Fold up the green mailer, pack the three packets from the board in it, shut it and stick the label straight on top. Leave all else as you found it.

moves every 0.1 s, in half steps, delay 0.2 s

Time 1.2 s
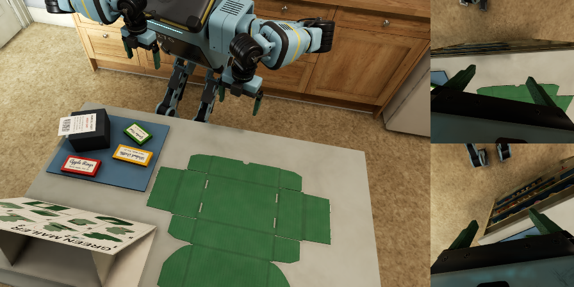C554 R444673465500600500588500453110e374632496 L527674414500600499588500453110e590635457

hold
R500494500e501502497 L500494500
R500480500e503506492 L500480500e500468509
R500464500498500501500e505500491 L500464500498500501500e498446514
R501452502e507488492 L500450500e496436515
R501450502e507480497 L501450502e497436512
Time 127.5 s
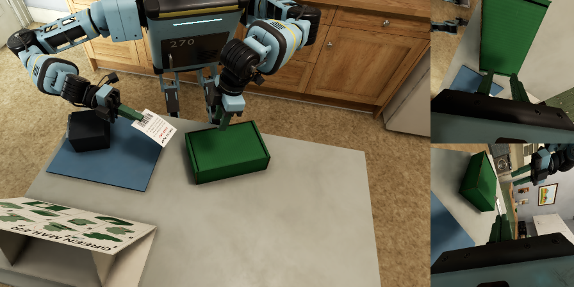C554 R455664389591518464517402493000e348657461 L512658383484598493526498404036e570619444

R520502490500510500500
R522502494500508500500e508500480
R522500496500508500500e511514481
R529500495501510502500e519542480
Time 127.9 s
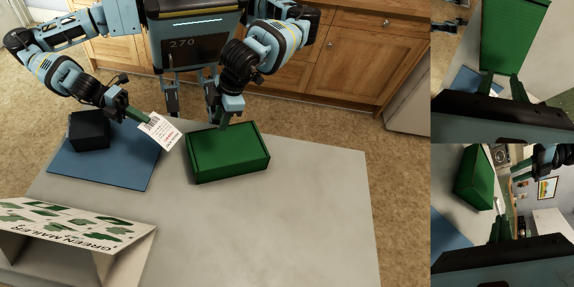C554 R461664387588518456516402492000e349654456 L512658383484598493526498404036e570619444

R544500490501516502500e543596470
R556502482500522500500
R560502477500524500500
R568498476500526500500
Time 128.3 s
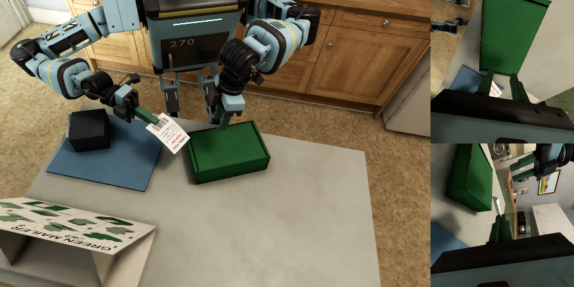C554 R468664386585519450516402490000e355665451 L512658383484598493526498404036e570619444

R578500478500528500500
R584502490500532500500
R584502513501536502500
R501514497502500504500 L505504496 B500500500
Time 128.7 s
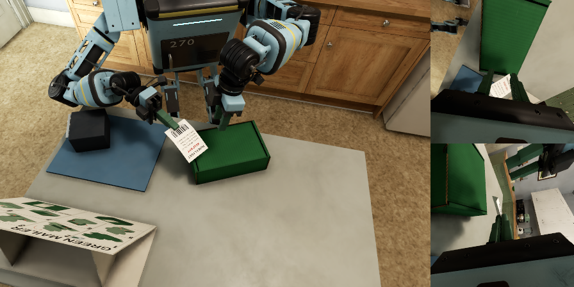C554 R484664381574519435513402487000e379691441 L512658383484598493526498404036e570619444

hold
hold
R500502500502500499500
hold
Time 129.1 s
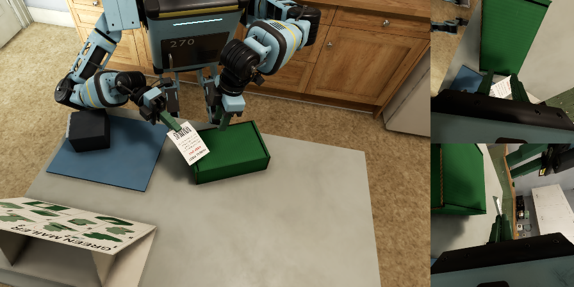C554 R483664380571520433515402487000e380691440 L512658383484598493526498404036e570619444

R499500498500500500500e496494497
Re491488495
Re488482494
hold
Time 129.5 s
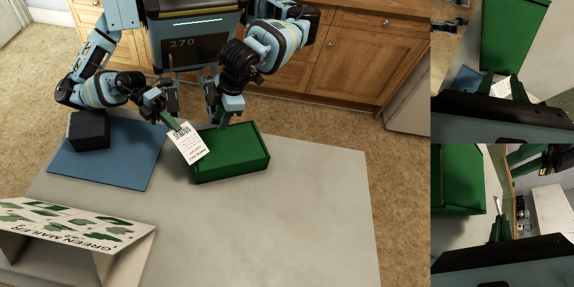C554 R483665380571520433515402487000e380691440 L512658383484598493526498404036e570619444

hold
hold
hold
hold
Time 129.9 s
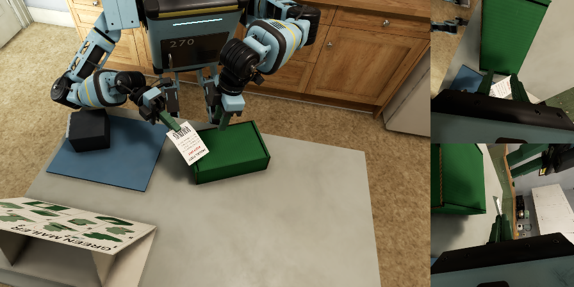C554 R483664380571520433515402487000e378688439 L511658383484598493526498404036e570619444

Re494492496
Re482472491
Re475454485
R499498498e474448484
